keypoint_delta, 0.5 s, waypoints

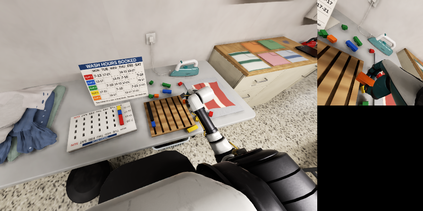R 219 584 461, 1 100 4, -2 -4 100, 19, tips 15 30 124, 24 64 125, 6 63 125, -10 43 56, -22 41 51. Base. Head -17 52. Camera 1419, 1 81 58, 100 -1 0

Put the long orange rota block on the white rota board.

R390504491504499530477498492t501516495i499492498m500491496r500500500l500500500 B500500500 E500499
